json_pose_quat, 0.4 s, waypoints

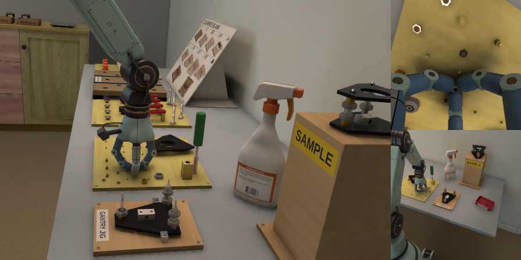R 451 29 1, -1 0 -100, 22 98 0, 6, tips 0 -11 131, 9 5 132, -10 5 132. Base. Camera 204 -803 440, 41 84 -34, 91 -40 10
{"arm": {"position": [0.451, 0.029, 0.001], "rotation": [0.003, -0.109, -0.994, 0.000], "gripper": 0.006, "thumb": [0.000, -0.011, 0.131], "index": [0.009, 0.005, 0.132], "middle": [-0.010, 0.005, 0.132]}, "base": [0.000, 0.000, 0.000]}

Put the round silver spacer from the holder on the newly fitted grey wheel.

{"arm": {"position": [0.445, 0.013, 0.028], "gripper": 0.000, "thumb": [0.000, -0.007, 0.128], "index": [0.002, 0.001, 0.127], "middle": [-0.002, 0.001, 0.127]}}
